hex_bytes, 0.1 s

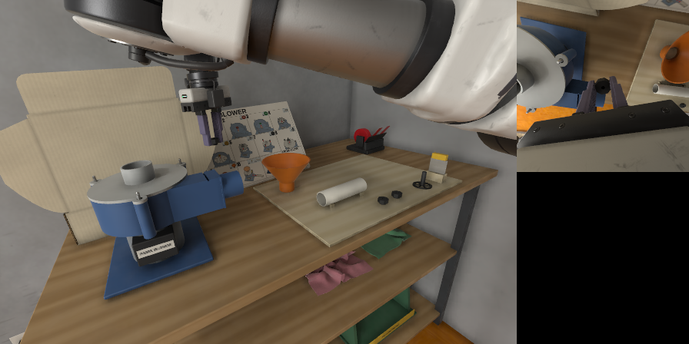R -122 126 569, 1 100 -1, 65 0 76, 25. Base. Camera 362, -3 36 93, 100 9 0

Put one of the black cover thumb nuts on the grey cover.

8977427BE7FE7FC720FF9800800800
